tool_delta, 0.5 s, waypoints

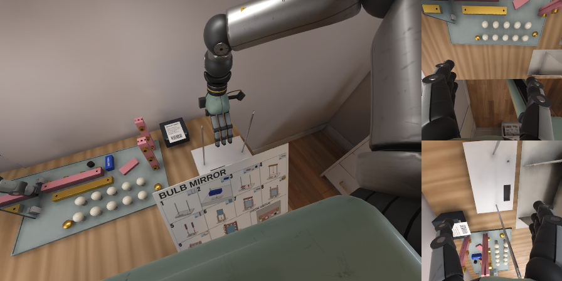R 17 447 403, -1 100 -8, 35 -7 -93, 126, tips 0 -81 142, 23 80 143, 0 80 143, -23 80 143. L -420 303 88, 0 100 0, 95 0 30, 126, tips 0 76 145, 23 -74 147, 0 -74 147, -23 -74 147. Base. Head -17 53. Camera 1431, 0 80 60, 100 0 0

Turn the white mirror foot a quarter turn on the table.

R499488696501499500500t500500499i500500500m500500500r500500500 L500500500 B500500500 E500500
